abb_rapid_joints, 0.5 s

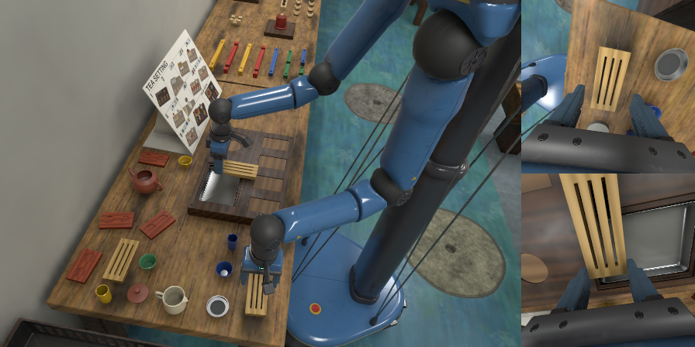R joints -23 21 61 0 -82 23, 517 -34 70, 0 0 -100, 0 100 0, 55. L joints 31 -10 101 0 -90 -117, 328 364 79, 0 0 -100, 100 8 0, 70. Torso joints 817. Base. Camera 326 833 985, 4 -68 -73, -99 -14 8
T_ROB_R: MoveAbsJ [-22.5,21.0,60.8,0.1,-81.7,22.7], vmax, fine, tool0;
T_ROB_R: g_MoveTo 55.1;
T_ROB_L: MoveAbsJ [30.9,-10.3,100.6,0.0,-90.5,-116.6], vmax, fine, tool0;
T_ROB_L: g_MoveTo 69.6;
Set_torso [816.7];
Set_base [0.0,0.0,0.0];

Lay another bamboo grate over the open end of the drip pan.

T_ROB_R: MoveAbsJ [-20.4,30.5,44.7,0.5,-75.3,20.0], vmax, fine, tool0;
T_ROB_R: g_MoveTo 47.3;
T_ROB_L: MoveAbsJ [30.9,-10.4,100.7,0.0,-90.5,-116.6], vmax, fine, tool0;
